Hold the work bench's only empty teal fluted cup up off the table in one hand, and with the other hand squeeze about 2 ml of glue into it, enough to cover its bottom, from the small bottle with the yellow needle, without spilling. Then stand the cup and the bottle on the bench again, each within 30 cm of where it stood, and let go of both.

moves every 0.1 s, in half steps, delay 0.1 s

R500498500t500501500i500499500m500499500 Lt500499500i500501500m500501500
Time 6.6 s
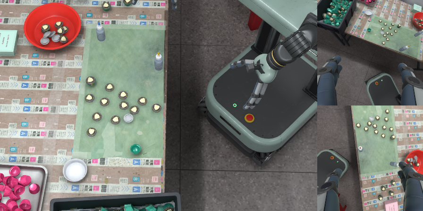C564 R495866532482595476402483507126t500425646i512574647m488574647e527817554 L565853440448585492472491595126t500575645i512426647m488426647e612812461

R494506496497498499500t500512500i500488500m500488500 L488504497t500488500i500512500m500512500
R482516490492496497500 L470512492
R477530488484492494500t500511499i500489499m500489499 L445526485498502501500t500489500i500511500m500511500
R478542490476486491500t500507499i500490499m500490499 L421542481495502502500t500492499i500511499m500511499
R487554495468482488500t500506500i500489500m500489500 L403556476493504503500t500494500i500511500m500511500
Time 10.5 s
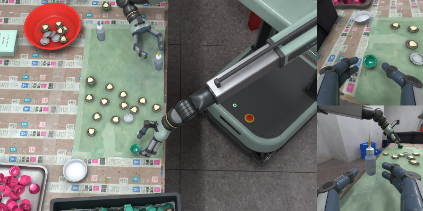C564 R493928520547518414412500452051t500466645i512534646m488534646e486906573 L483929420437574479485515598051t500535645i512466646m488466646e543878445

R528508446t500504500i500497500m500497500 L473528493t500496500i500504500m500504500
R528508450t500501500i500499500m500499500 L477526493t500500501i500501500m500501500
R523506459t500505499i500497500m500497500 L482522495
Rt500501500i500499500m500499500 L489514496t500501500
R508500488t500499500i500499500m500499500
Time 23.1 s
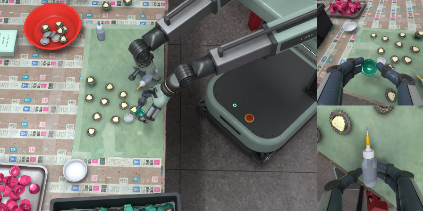C564 R489934496512598514422500563031t500475646i512524646m488523647e501870502 L482914445437574477482515597029t500522645i512478646m488475647e544865468

Rm500496499
Rt500505499
hold
hold
R497474499501498502500
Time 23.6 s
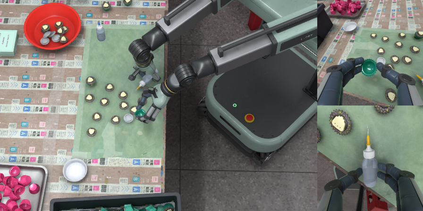C564 R489934496512598514422500563031t500475646i512524646m488523647e501870502 L483914445437574477482515597029t500522645i512478646m488475647e544865468

R493452499498494505500
R490438498495484513500
R488438499492474521500
R487446499490466526500
R482452499490462531500
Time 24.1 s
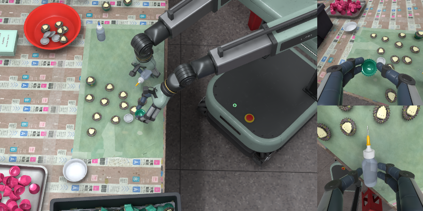C564 R487925495501599512416495553031t500476646i512524646m488523647e506861503 L482914445437574477482515597029t500522645i512478646m488475647e544865468

R480456500488460532500
R478460499488460532500
R475460498488460532500
R472462497489460534500
R472464497489460534500
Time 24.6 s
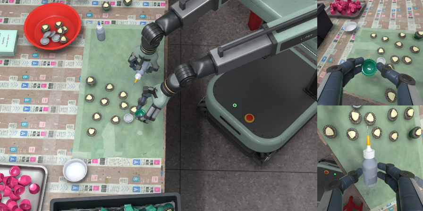C564 R481917495478598501407479530031t500475646i512524646m488523647e515856510 L483914445437574477482515597029t500522645i512478646m488475647e544865468

R472466497489460534500
R470468496488460532500
R469470494488460532500
R468472492486460533500
R469474490487460534500
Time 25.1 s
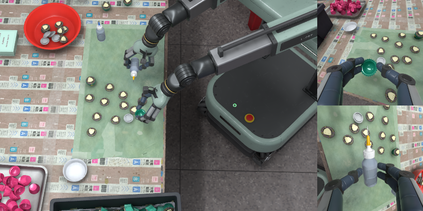C564 R475911494459590485409460507031t500475646i512524646m488523647e520855518 L483914445437574477482515597029t500522645i512478646m488475647e544865468

R471474489487462534500
R470476487489462534500
R471478485489460534500
R473480484489460534500
R474480481486460533500
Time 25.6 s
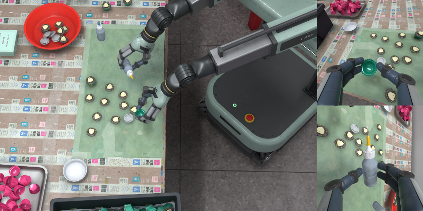C564 R469907490447578465421440487031t500475646i512524646m488523647e522857525 L483914445437574477482515597029t500522645i512478646m488475647e544865468

R476480480486460533500 L501498502
R477482478486460533500 L502496510
R479484477489460534500 L504494524
R481486473489460534500 L507492541
R483486472489460534500 L509492555
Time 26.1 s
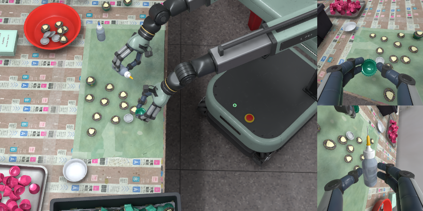C564 R464903485445562444441424474031t500475646i512524646m488523647e520862531 L483913448437574477482515597029t500522645i512478646m488475647e545865471

R486488469486460533500 L512490569500498500500
R486488469487460534500 L513490578
R490490467487460534500 L511490578500496500500
R491490465487462534500 L511492572
R493490464487460534500 L509494559
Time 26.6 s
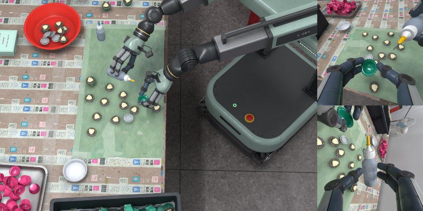C564 R462901478450545426467411468031t500475646i512524646m488523647e514869535 L485912462437574476481515597029t500522645i512478646m488475647e548863483

R496492462487460534500 L509496544
R499492463487460534500 L505496526
R500494465486460533500
R501494464488460532500
R503494463488460532500 L501498502
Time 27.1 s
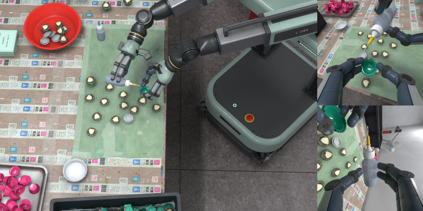C564 R461900471465528411496404471031t500475646i512524646m488523647e505876535 L486911468437574476480515597029t500522645i512478646m488475647e549863488

R505496467489460534500
R506498469487460534500
R507498471487460534500
R509498472486460533500
R510500474488460532500
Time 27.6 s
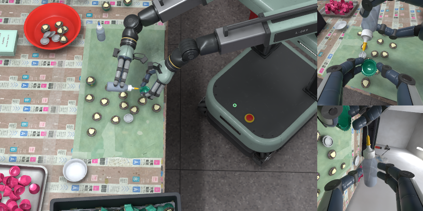C564 R463899464485515402524405482031t500475646i512524646m488523647e494883533 L486911468437574476480515597029t500522645i512478646m488475647e549863488

R510500478488460532500
R511502482488460532500
R511502486487462530500
R513502490490466526500
R515502493492474521500
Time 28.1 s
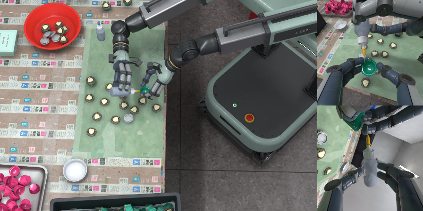C564 R466900461509507401546411498031t500475646i512524646m488523647e483888530 L486911468437574476480515597029t500522645i512478646m488475647e549863488

R513500494495482513500
hold
hold
R502498499
hold
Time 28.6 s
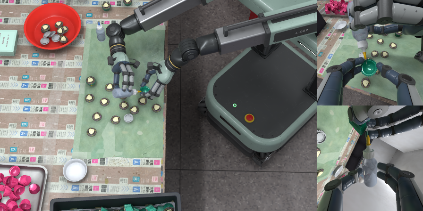C564 R467900460516505401551414504031t500475646i512524646m488523647e480890529 L486911468437574476480515597029t500522645i512478646m488475647e549863488

hold
Rt500512496i500492498m500491497
Rt500521492i500485496m500484495
Rt500529486i500479492m500478491
Ri500479493
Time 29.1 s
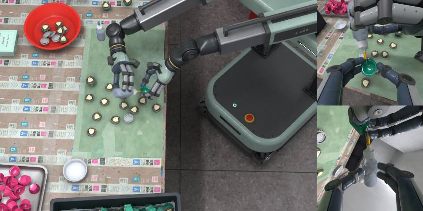C564 R467900460516505401551414504028t500477645i512523646m488522646e480890529 L486911468437574476480515597029t500522645i512478646m488475647e549863488

Rt500528487i500478493m500478492
hold
Ri500478492
hold
hold
